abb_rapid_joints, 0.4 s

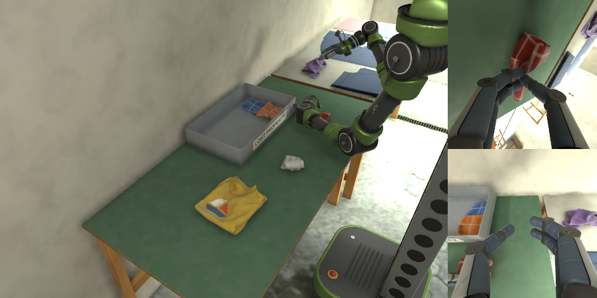R joints 45 12 105 64 -104 45, 575 -461 261, 82 -1 -57, 4 -100 8, 25, tips 0 -21 146, 12 21 146, -12 21 147. L joints -33 14 67 90 -46 92, 490 -238 72, 3 -70 -71, 25 -69 68, 0, tips 0 4 145, 12 -6 147, -12 -6 147. Torso joints 688. Base. Camera -27 1161 1004, 48 -61 -62, -81 -59 -4
T_ROB_R: MoveAbsJ [44.5,12.3,105.1,64.1,-103.7,44.5], vmax, fine, tool0;
T_ROB_R: g_MoveTo 24.9;
T_ROB_R: Set_thumb [0.0,-21.4,145.7];
T_ROB_R: Set_index [11.5,20.5,146.3];
T_ROB_R: Set_middle [-11.5,20.6,146.9];
T_ROB_L: MoveAbsJ [-33.3,14.1,66.8,90.3,-45.9,92.2], vmax, fine, tool0;
T_ROB_L: g_MoveTo 0.0;
T_ROB_L: Set_thumb [0.0,3.9,145.5];
T_ROB_L: Set_index [11.5,-6.4,147.1];
T_ROB_L: Set_middle [-11.5,-5.7,147.0];
Set_torso [687.9];
Set_base [0.0,0.0,0.0];

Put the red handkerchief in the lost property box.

T_ROB_R: g_MoveTo 25.3;
T_ROB_R: Set_thumb [0.0,-22.0,145.0];
T_ROB_R: Set_index [11.5,20.3,146.3];
T_ROB_R: Set_middle [-11.5,21.1,146.4];
T_ROB_L: MoveAbsJ [-29.2,12.5,64.2,92.4,-50.9,86.1], vmax, fine, tool0;
T_ROB_L: Set_thumb [0.0,-12.6,136.7];
T_ROB_L: Set_index [11.5,6.4,141.2];
T_ROB_L: Set_middle [-11.5,7.1,141.2];
Set_base [0.0,0.1,0.0];
